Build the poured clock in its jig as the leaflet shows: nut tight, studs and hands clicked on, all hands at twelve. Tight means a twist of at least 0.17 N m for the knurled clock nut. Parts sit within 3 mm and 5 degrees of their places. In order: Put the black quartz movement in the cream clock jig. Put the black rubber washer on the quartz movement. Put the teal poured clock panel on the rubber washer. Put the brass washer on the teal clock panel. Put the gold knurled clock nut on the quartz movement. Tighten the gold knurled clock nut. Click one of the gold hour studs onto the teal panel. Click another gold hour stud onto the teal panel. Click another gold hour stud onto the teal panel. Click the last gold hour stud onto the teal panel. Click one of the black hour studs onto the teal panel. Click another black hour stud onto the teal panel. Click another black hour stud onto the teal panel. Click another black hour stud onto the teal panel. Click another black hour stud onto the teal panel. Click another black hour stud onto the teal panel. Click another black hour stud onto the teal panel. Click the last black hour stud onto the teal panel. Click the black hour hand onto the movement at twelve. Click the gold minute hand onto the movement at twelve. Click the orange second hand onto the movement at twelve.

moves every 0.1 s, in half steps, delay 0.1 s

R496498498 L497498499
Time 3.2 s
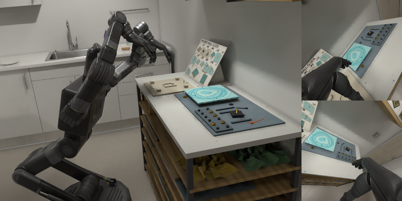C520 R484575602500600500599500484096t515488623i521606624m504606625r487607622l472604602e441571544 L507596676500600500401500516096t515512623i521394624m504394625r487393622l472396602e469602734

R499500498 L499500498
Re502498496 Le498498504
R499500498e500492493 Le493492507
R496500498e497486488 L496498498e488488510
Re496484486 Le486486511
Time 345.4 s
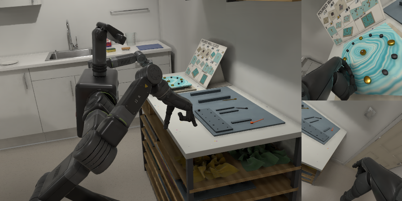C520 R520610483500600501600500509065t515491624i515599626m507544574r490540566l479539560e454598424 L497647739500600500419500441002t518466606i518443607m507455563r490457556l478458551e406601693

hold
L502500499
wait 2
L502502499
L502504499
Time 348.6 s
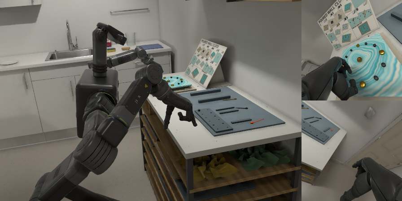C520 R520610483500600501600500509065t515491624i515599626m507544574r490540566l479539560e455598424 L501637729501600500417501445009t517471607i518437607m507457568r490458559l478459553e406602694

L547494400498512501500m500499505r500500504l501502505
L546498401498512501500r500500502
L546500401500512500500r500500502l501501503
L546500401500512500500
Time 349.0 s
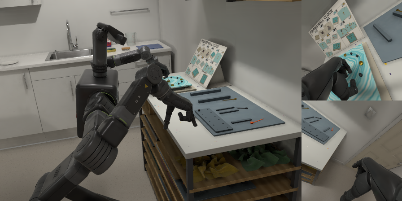C520 R520610483500600501600500509065t515491624i515599626m507544574r490540566l479539560e455598424 L510636709500600500412500452009t517471607i518436608m507457574r490459564l478461558e410601695

L546498401499512498500r500500501l500500502
L546498401500510500500r500500501l500500501
L546500401498510501500
L546500401498512501500
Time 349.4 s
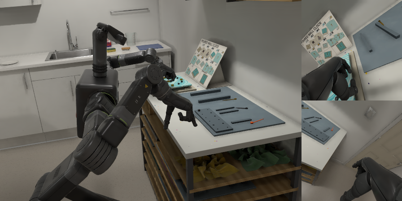C520 R520610483500600501600500509065t515491624i515599626m507544574r490540566l479539560e455598424 L520636688500600501409501459009t517471607i518436608m507456574r490459566l478461559e420600697

L544498402500512500500
L543498401500512500500
L545500400500512500500e585494499
L546500401500512500500e589486494
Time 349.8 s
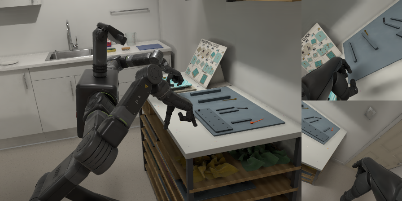C520 R520610483500600501600500509065t515491624i515599626m507544574r490540566l479539560e455598424 L529636667500600500406500467009t517471607i518436608m507456574r490459566l478461559e436600699

L546498401500512500500e594490487
L544498402500512500500e596492478
L546498401497512499500
L542498403499510498500
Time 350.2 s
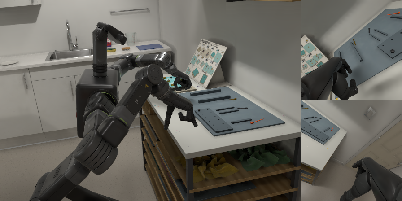C520 R520610483500600501600500509065t515491624i515599626m507544574r490540566l479539560e455598424 L538636645500600500403500476009t517471607i518436608m507456574r490459566l478461559e456598696

L541502402500510500500
L543500401500512500500e592494455
L545504404500512500500e588492448
L541514409500510500500e579498446
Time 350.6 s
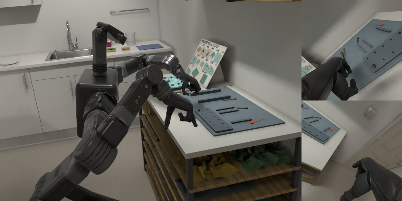C520 R520610483500600501600500509065t515491624i515599626m507544574r490540566l479539560e454598424 L548636625500600500401500483009t517471607i518436608m507456574r490459566l478461559e476597687

L536534419499510498500e564510451
L525550439499508498500
L512550466
L502540489
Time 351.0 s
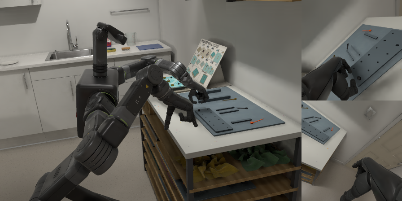C520 R520610483500600501600500509065t515491624i515599626m507544574r490540566l479539560e455598424 L555644609500600500401500490009t517471607i518436608m507456574r490459566l478461559e490598677

L500518500
hold
L499498503
hold
hold
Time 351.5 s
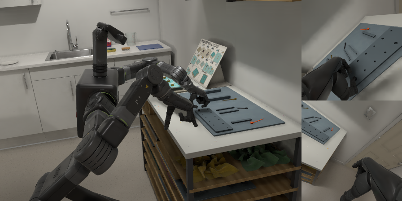C520 R520610483500600501600500509065t515491624i515599626m507544574r490540566l479539560e455598424 L555648608500600500401500490009t517471607i518436608m507456574r490459566l478461559e491601676

hold
L495498503
L493498504
hold
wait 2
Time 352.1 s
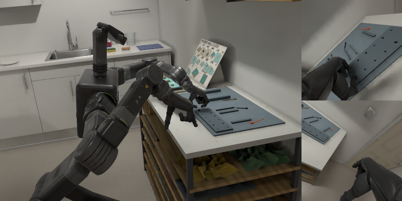C520 R520610483500600501600500509065t515491624i515599626m507544574r490540566l479539560e455598424 L554648609500600500401500490009t517471607i518436608m507456574r490459566l478461559e491601676

L501512502
L501526502
L498526501
L498516501
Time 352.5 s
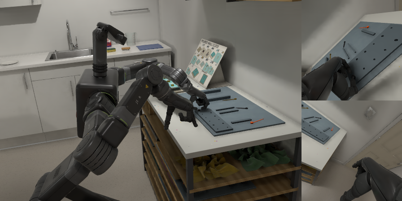C520 R520610483500600501600500509065t515491624i515599626m507544574r490540566l479539560e455598424 L555652609500600500401500490009t517471607i518436608m507456574r490459566l478461559e491603676

hold
hold
hold
Lt500495500i501505500
hold
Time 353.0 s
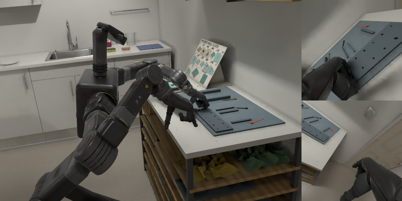C520 R520610483500600501600500509065t515491624i515599626m507544574r490540566l479539560e455598424 L555653609500600500401500490008t517470607i518437607m507456574r490459566l478461559e491604676

hold
Li500505500
L499500503t500503500
Lt500501499i500501499
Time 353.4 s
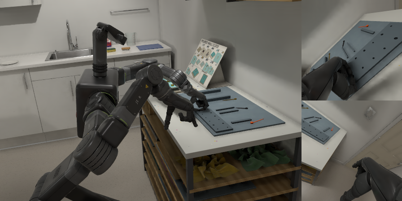C520 R520610483500600501600500509065t515491624i515599626m507544574r490540566l479539560e455598424 L555653609500600500401500490002t517466607i518442608m507456574r490459566l478461559e491604676

L499498503t501497498i501502498m500500498r500500498l501500499
L498496501t501493496i501504497m500500497r500500497l501500497
L498490501t501493497m500500497
L498486501t500493497i501507497m500500497r500500497
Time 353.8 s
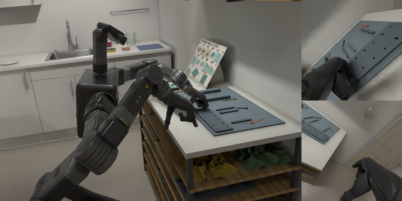C520 R520610483500600501600500509065t515491624i515599626m507544574r490540566l479539560e455598424 L555653609500600500401500490002t518466605i519442607m507456572r490459564l479461558e491604676

L498482501m500500497r500500497l501499497
L498482501m500500497
L498482501m500500497r500500497
L498480501t501493497m500500497r500499497l500500498
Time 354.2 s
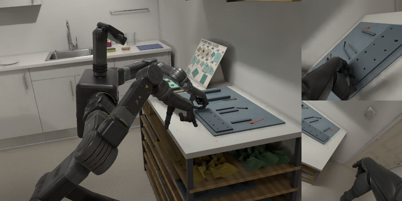C520 R520610483500600501600500509065t515491624i515599626m507544574r490540566l479539560e455598424 L555650609500600500401500490001t517466606i519443607m507456568r490459561l479460554e491603676

L498484501
Lm500500497r500499497l500500498
hold
hold
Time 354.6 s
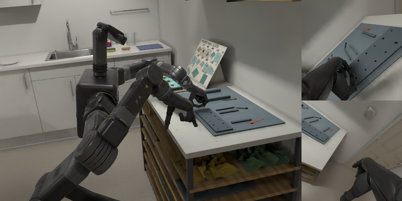C520 R520610483500600501600500509065t515491624i515599626m507544574r490540566l479539560e455598424 L554647609500600500401500490001t518466606i519443607m507456565r490459558l479460552e491602676

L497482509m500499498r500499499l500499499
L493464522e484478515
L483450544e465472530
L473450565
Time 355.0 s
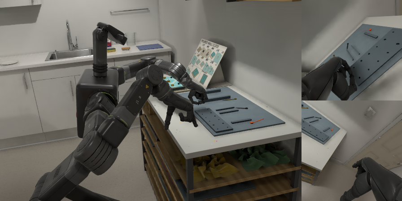C520 R520610483500600501600500509065t515491624i515599626m507544574r490540566l479539560e455598424 L554643612500600500401500490002t518466606i519443607m507455562r490458556l478459551e489599677

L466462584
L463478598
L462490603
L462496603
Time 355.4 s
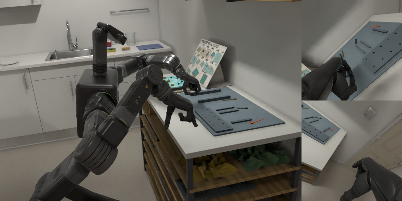C520 R520610483500600501600500509065t515491624i515599626m507544574r490540566l479539560e455598424 L547636630501600500401501490002t518466606i519443607m507455562r490458556l478459551e475597688

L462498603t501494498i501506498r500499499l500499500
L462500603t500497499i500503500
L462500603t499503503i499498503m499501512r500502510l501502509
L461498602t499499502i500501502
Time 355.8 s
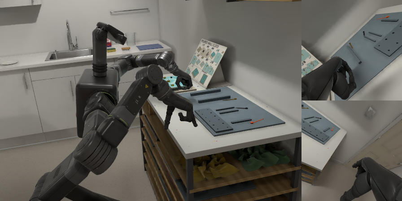C520 R520610483500600501600500509065t515491624i515599626m507544574r490540566l479539560e454598424 L539636652501600500401501490000t518460604i519449605m507455562r490457556l478458551e454599696

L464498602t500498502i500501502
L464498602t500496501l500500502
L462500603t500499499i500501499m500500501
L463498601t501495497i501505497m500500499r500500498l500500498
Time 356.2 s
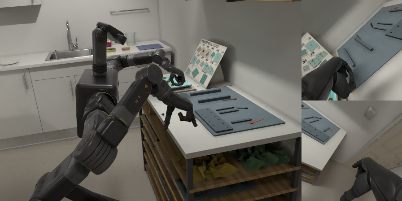C520 R520610483500600501600500509065t515491624i515599626m507544574r490540566l479539560e454598424 L531636674501600500401501490000t518460607i519448609m506456574r490460566l479461560e435600699

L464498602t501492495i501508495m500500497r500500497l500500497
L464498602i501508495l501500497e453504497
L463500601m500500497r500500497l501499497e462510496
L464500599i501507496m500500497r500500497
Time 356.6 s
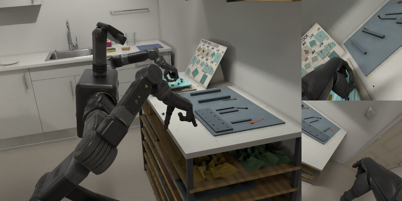C520 R520610483500600501600500509065t515491624i515599626m507544574r490540566l479539560e455598424 L523636696500600500401500490000t518459606i522450607m506457571r490460563l479461557e423600698

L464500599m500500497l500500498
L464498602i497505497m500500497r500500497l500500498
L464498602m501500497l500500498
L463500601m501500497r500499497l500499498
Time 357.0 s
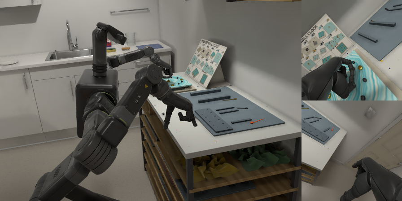C520 R520610483500600501600500509065t515491624i515599626m507544574r490540566l479539560e455598424 L515636717501600500401501490000t517459606i523450607m506456568r490460560l479460554e417601697

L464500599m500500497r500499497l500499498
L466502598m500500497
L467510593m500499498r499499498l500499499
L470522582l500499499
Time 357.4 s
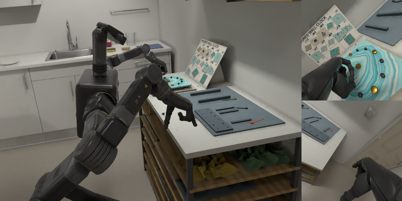C520 R520610483500600501600500509065t515491624i515599626m507544574r490540566l479539560e455598424 L507637739501600499401501490000t517459606i523450607m506456564r490459557l479459552e419600697

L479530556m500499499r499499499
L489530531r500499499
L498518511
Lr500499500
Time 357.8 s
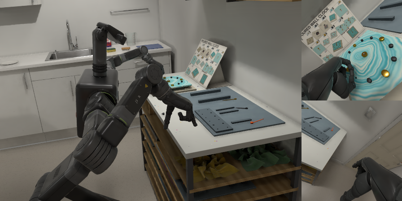C520 R520610484500600501600500509065t515491624i515599626m507544574r490540566l479539560e455598424 L503643750500600500401500490000t517459606i523450607m507455563r490458556l478458551e423600698

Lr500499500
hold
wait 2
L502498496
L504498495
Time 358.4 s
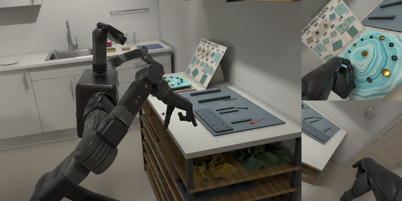C520 R520610484500600501600500509065t515491624i515599626m507544574r490540566l479539560e455598424 L503643750500600500401500490000t517459606i523450607m507455563r490457556l478458551e423600698

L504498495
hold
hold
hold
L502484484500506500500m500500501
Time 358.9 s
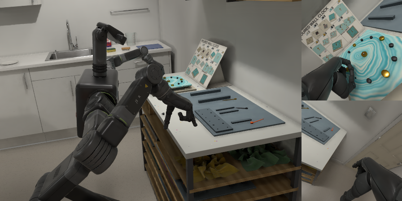C520 R520610484500600501600500509065t515491624i515599626m507544574r490540566l479539560e455598424 L504643749500600500401500490000t517459606i523450607m507455563r490457556l478458551e423600698

L502472466500512500500t501500498i498500498m500501504r500501502l501501502
L501464440500520500500t501508500i496489500m500502508r500502506l501502505
L502466415500528500500t500512501i495485501m500500507e472508497
L504478400500534500500m500500506r500501504l500501504
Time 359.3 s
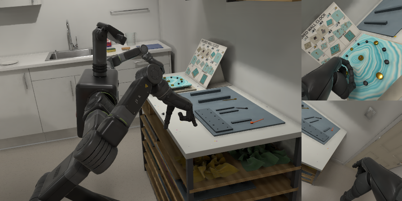C520 R520610484500600500600500509065t515491624i515599626m507544574r490540566l479539560e455598424 L504639742501600500400501498000t518461605i521447606m507456566r490458558l479459553e420600697

L506490391500538500500m500500505r500500502
L505496390498540501500t500502500r500500502l500500502
L504498388498540501500r500500502
L504498388498540501500r500500502l500500502
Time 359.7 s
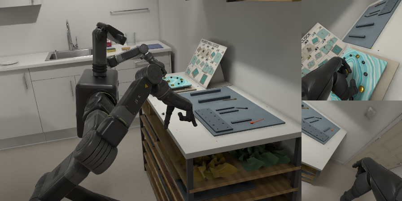C520 R520610483500600501600500509065t515491624i515599626m507544574r490540566l479539560e455598424 L504636721501600501403500524010t517471607i517435608m507457574r490459563l478461557e414601696

L505498390498538501500r500500502
L505500390498538501500e500504500
L505500390497538499500r500501501l501500501e507510503
L505500390497540499500r500501501
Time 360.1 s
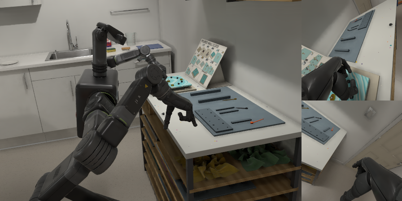C520 R520610483500600501600500509065t515491624i515599626m507544574r490540566l479539560e455598424 L505636697500600501414500550010t517471606i517435608m507457574r490459565l478461559e412601695

L505498390498540501500
L504500388498538501500
L505498387500538500500
L506498391500538500500
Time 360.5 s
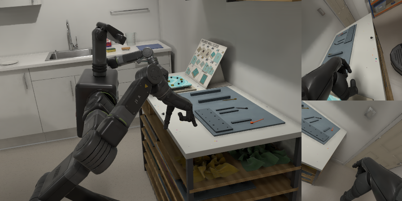C520 R520610483500600501600500509065t515491624i515599626m507544574r490540566l479539560e455598424 L505636674500600500432500573010t517471606i517435608m507457574r490460566l479461560e416602696

L505500390498540501500
L503500391498538501500
L503498391497538499500
L505498390497538499500
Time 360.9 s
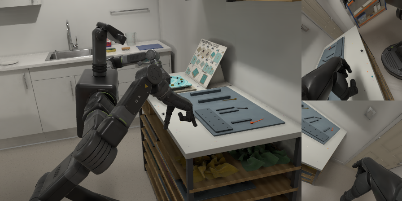C520 R520610483500600501600500509065t515491624i515599626m507544574r490540566l479539560e455598424 L506636651500600500455500589010t517471606i517435608m507457574r490460566l479461560e426600698

L503500391500538500500
L504508392500538500500
L505520397498536501500e597494487
L502544415498530501500e582496483
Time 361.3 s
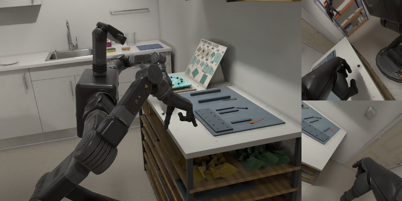C520 R520610483500600501600500509065t515491624i515599626m507544574r490540566l479539560e455598424 L506636627500600500482500598010t517471606i517435608m507457574r490460566l479461560e445599698

L502564437499522498500
L500564464499514498500
L499550487
L499524498
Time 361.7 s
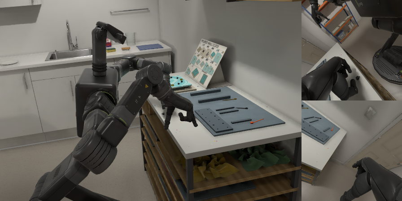C520 R520610483500600501600500509065t515491624i515599626m507544574r490540566l479539560e454597424 L507648613499600500499500600010t517471606i517435608m507457574r490460566l479461560e459600695

L498508501
hold
hold
hold
